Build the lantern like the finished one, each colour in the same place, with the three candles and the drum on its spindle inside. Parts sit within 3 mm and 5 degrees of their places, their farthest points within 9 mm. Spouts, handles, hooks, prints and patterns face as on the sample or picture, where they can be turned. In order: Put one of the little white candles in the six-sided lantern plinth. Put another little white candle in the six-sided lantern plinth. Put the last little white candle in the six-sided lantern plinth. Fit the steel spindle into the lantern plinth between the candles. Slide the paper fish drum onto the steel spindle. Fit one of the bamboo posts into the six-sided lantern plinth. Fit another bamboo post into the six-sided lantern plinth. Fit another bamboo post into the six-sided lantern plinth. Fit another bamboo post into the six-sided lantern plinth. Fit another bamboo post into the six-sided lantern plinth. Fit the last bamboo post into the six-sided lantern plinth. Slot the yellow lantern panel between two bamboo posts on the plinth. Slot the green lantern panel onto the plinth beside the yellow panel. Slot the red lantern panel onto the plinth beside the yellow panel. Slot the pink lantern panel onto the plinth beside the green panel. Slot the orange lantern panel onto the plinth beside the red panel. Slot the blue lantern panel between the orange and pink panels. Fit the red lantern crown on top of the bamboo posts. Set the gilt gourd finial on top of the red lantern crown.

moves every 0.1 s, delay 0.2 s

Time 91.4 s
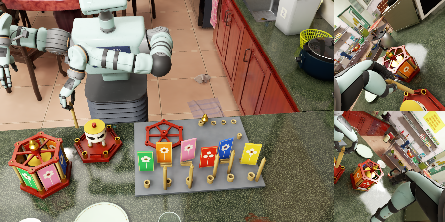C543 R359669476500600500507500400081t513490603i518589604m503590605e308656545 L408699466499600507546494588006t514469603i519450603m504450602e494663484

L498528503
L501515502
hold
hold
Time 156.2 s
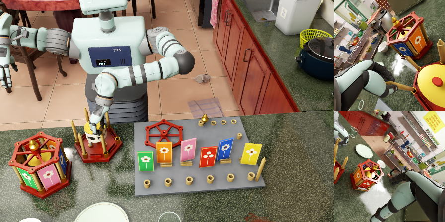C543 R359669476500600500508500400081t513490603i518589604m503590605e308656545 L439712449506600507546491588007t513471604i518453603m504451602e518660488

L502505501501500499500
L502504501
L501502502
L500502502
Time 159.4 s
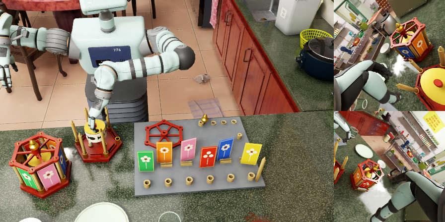C543 R359669476500600500508500400081t513490603i518589604m503590605e308656545 L439702450505600506546492588044t513489604i518432605m504432605e520654491

L512505513496500503500
L509513510497500502500
L504516505498500502500
L502510502
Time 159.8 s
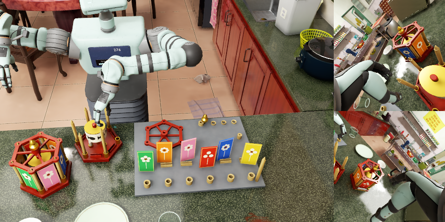C543 R359669476500600500508500400081t513490603i518589604m503590605e308656545 L444703455501600501546499589044t513489604i518432605m504432605e527655493

hold
hold
hold
L500503501
L500507501
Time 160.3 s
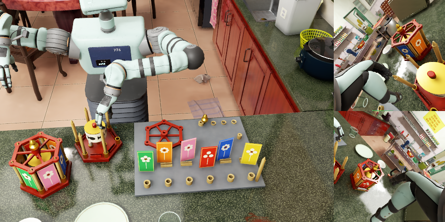C543 R359669476500600500508500400081t513490603i518589604m503590605e308656545 L444706455500600500546500589044t513489604i518432605m504432605e528657493

L500508501
L501508502
L501510502
L501511501
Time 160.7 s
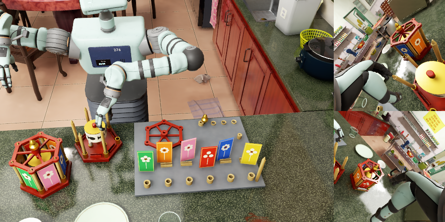C543 R359669476500600500508500400081t513490603i518589604m503590605e308656545 L443709455500600500546500589044t513489604i518432605m504432605e527659492

L501511501
L501510501
L501507502
hold
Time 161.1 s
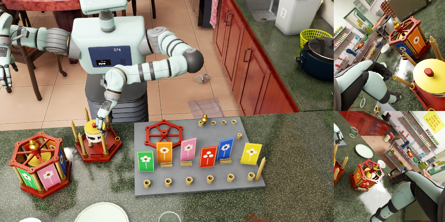C543 R359669476500600500508500400081t513490603i518589604m503590605e308656545 L443713455500600499546501589044t513489604i518432605m504432605e527662491

L501503501501500500500
hold
L502503501
hold
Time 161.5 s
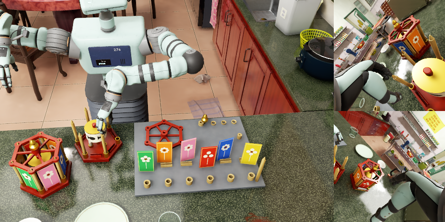C543 R359669476500600500508500400081t513490603i518589604m503590605e308656545 L443713455499600499546501589044t513489604i518433605m504432605e527662491

Li500500501
hold
hold
hold
